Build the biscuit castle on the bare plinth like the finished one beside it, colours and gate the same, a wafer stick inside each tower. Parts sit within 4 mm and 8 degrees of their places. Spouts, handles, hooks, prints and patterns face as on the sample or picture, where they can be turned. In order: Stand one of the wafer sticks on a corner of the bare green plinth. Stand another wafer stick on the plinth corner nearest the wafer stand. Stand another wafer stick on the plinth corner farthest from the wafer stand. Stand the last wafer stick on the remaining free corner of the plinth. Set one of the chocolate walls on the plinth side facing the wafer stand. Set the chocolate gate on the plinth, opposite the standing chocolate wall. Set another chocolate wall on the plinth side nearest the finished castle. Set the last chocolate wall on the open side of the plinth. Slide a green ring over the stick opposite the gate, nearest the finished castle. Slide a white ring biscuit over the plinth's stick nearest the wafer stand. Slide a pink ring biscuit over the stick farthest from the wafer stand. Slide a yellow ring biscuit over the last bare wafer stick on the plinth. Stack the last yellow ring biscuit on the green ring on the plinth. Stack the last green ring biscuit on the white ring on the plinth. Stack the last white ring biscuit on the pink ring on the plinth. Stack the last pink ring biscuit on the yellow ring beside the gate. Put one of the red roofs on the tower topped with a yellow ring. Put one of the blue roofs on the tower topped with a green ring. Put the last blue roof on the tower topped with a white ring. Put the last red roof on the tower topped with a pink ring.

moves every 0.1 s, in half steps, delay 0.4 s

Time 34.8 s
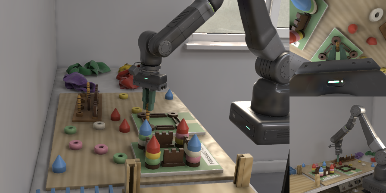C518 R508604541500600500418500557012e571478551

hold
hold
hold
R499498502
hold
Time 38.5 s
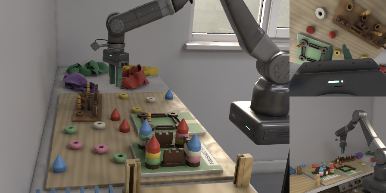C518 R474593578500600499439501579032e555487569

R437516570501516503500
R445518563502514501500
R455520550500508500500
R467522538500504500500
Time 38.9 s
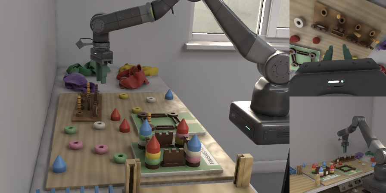C518 R459596595501600500449501586032e544499577

R481522522501502503500
R491520509
R499512502
hold
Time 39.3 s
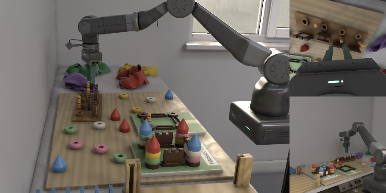C518 R447600608501600500457501590032e534514584

R503498499500500500500
hold
hold
hold
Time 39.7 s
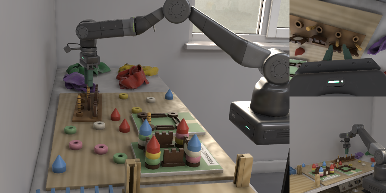C518 R445604610500600500457500590032e531519585

hold
R502498496
R502496495
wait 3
R503510497
R503524497
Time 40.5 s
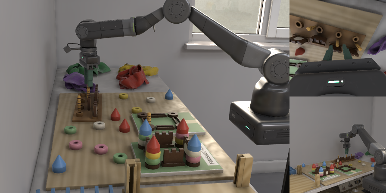C518 R445604609500600500457500590032e531519585

R503534497
R503536497
R503530499
R503518499
R503506499
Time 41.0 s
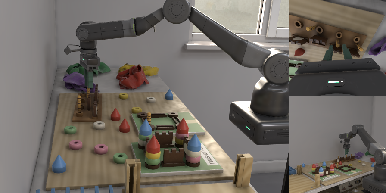C518 R445606609500600500457500590032e531520585

hold
hold
R501498498500500500479
hold
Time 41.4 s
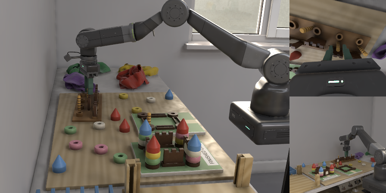C518 R445613609500600500457500590032e530522585

hold
hold
hold
hold
R503478499
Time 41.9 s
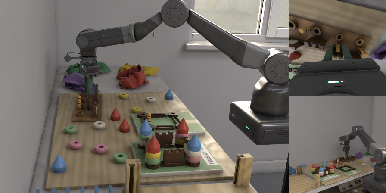C518 R445613609500600500457500590021e530523585

R503456499
R509430495
R518414489
R538412474
R560426459
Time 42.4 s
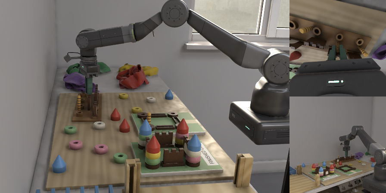C518 R445612609500600500457500590011e530522585

R577454447
R586482442
R589504440
R589514440
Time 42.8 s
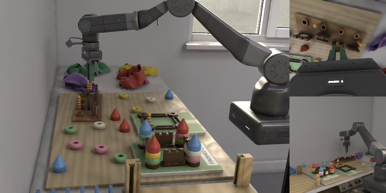C518 R449596607500600500457500590011e536511584

R591520440
R591522440
R589524440
R587524441
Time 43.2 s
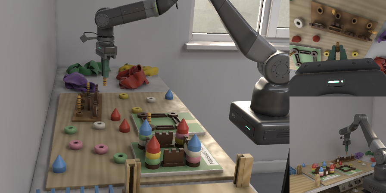C518 R466591595500600500457500590011e549493577

R581526447
R573528452
R559530461
R545530470
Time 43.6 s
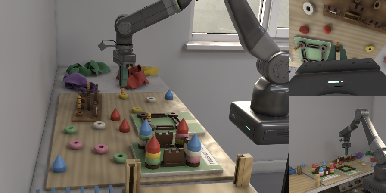C518 R485596582500600500457500590011e560483571

R528528482
R515524491
R505514498
hold
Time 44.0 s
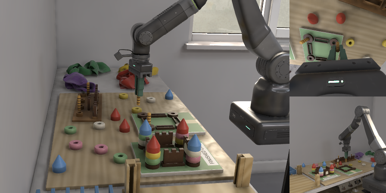C518 R500602572500600500457500590011e567479566

hold
hold
hold
R502500501
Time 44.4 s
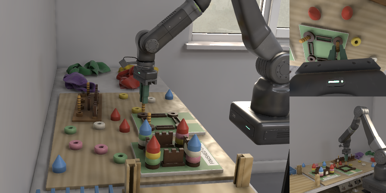C518 R504607569500600500457500590011e566479565

R501500503
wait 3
R502508501
R502518501
R502522501
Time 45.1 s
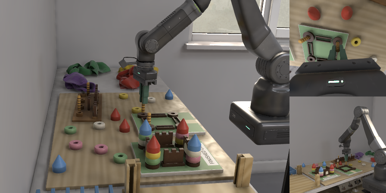C518 R504607570500600500457500590011e565480565

R502520501500500500510
R502512501
hold
hold
hold
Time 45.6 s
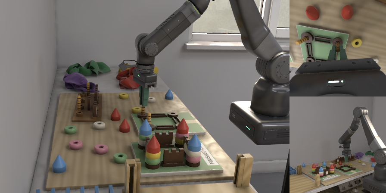C518 R504610570500600500457500590011e563481564

hold
hold
hold
R502480501
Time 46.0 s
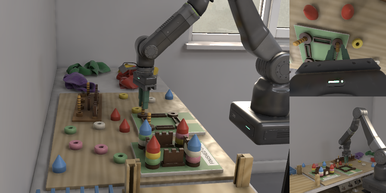C518 R504612570500600500457500590021e562482564

R500456500500500500510
R490428502
R476414504
R446424513
R419446518
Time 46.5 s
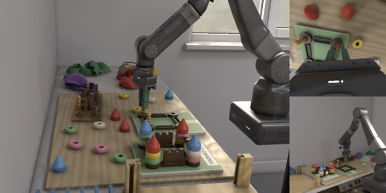C518 R504611570500600500457500590021e563481564

R401474523
R395492522
R393506522
R394512524
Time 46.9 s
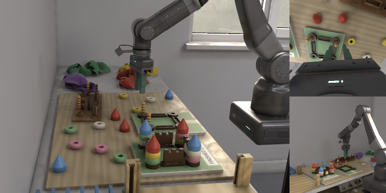C518 R498595571500600500457500590031e569477567

R394516524
R397516523
R402520521
R410522518
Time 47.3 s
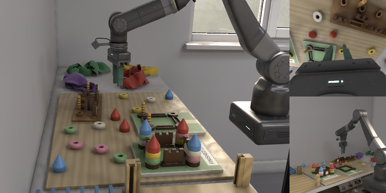C518 R475592576501600500457500590031e555487568

R426524517
R444524512
R466524507
R484524501
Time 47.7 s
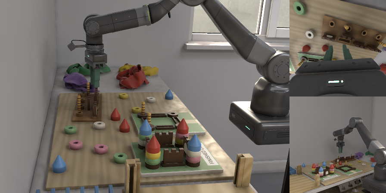C518 R453596581501600500457501590031e539505570

R497514501
hold
hold
hold
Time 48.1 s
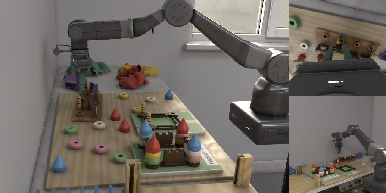C518 R441602583501600500457500590031e530522572

R501498498
hold
R503504499
R503516499
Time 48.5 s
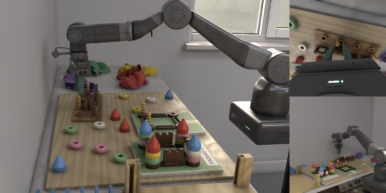C518 R440604584500600500457500590031e529523572

R503528499
R503536499
R503534499
R503524499
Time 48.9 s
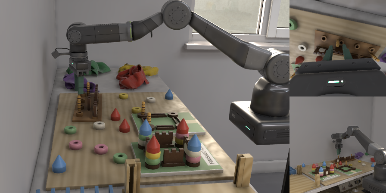C518 R440604584500600500457500590031e529523572

R501512498
hold
hold
R502498501500500500479
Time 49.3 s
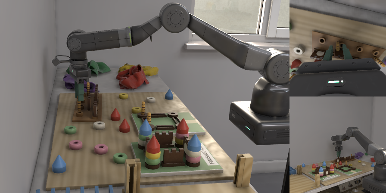C518 R440612583501600500457500590031e528526572

hold
hold
hold
hold
hold
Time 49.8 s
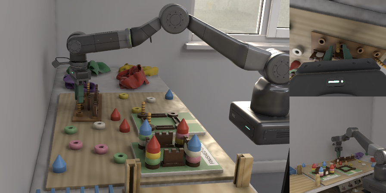C518 R440613583500600500457500590031e528527571

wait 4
R505498498
hold
hold
hold
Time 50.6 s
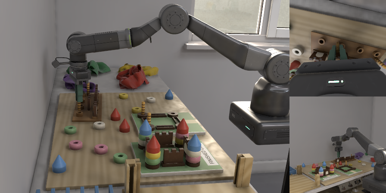C518 R440613583501600500457500590011e528527572

R502478501
R504454500
R519426493
R538414484
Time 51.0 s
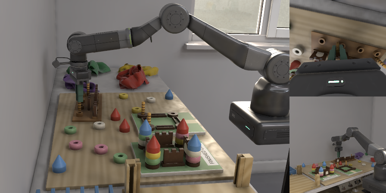C518 R440613583500600500457500590011e528526571

R567426473
R590450466
R603474461
R607492459500500500500
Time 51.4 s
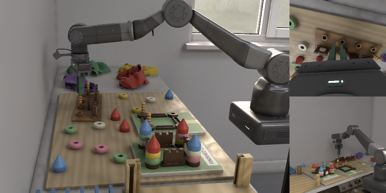C518 R442602582500600500457500590011e530521571

R607504459
R609508459
R609508459
R609508458
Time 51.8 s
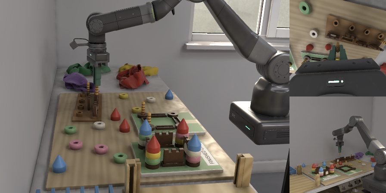C518 R461593575500600500457500590011e544499568

R609508459
R609510459
R607510459
R607510459
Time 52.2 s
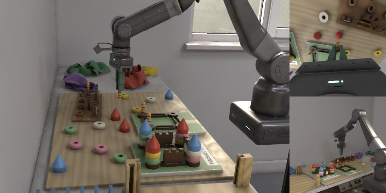C518 R484595567500600500457500590011e558485564

R607510459
R606510460
R601514462
R592518467
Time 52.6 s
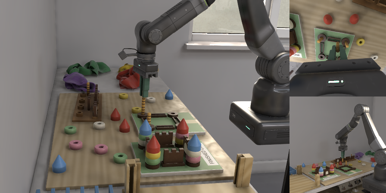C518 R506598558500600500457500590011e572476561

R576520473
R557522480
R534526487
R516524494
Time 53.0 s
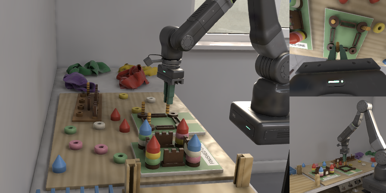C518 R528601549500600500457500590011e584470558

R507516499
hold
hold
hold
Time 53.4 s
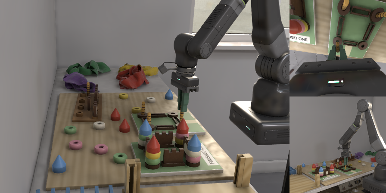C518 R538606545500600500457500590011e588469554

hold
hold
R499500502
hold
R499500502
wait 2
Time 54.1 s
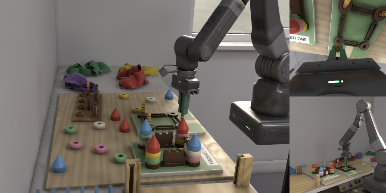C518 R539607545500600500457500590011e587470553

R502508501
R502518501
R501522503
R499520502500500500510
R502512501
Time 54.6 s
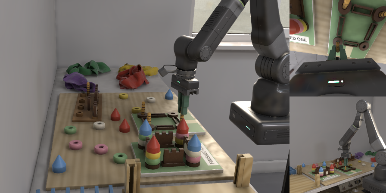C518 R538607545500600500457500590011e586470553

R502504501
hold
hold
hold
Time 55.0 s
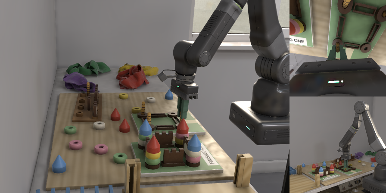C518 R538612546500600500457500590011e583472552

hold
hold
R502478501
R499454502500500500510
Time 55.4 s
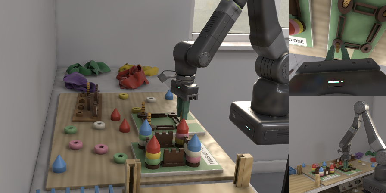C518 R538612546500600500457500590021e582472551

R493428510
R480412519499502502500
R458418540498504504500
R436440559498506504500
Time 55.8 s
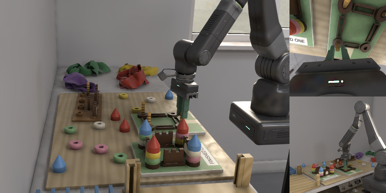C518 R538609546500600500457500590021e584471552

R421468572499506502500
R415486575501506503500
R415500575500508504500
R415506575500508504500
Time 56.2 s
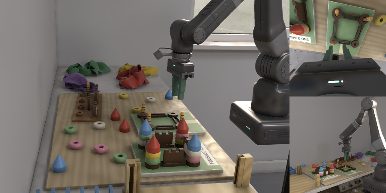C518 R532593551498600499459500591031e594466560

R416508578498508504500
R416508578500506504500
R416508578500506504500
R415508575500508504500
